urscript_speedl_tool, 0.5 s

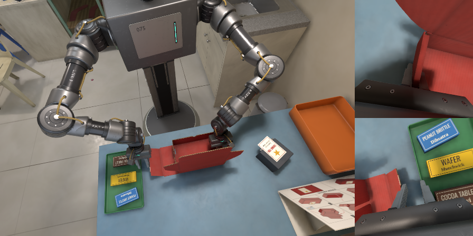R -226 904 237, 6 92 -39, -99 1 -13, 34. L 174 939 314, 7 93 -36, -98 0 -19, 9. Base. Camera 1717, -5 87 49, 100 6 0

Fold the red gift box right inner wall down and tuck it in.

speedl(in_tool([-0.016, -0.006, 0.053, 0.02, 0.01, -0.06]), a=5) # right
rq_move(204) # right
speedl(in_tool([0.000, 0.000, 0.000, 0.00, 0.00, 0.00]), a=5) # left
rq_move(237) # left
set_base([0.000, 0.000, 0.000])
